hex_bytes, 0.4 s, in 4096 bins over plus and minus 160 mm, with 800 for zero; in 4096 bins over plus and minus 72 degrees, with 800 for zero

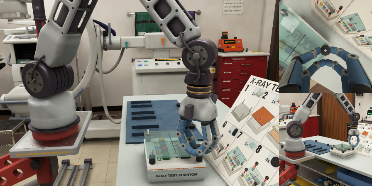R 145 307 546, 0 100 0, 72 0 -69, 20, tips 18 -17 146, 18 18 146, -18 5 142, -18 -5 142. Base. Camera 405, -1 26 97, 100 3 0

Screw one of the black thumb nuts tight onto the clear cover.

8187958007FE80CB19F68800800800800800800800800800800800800800800800
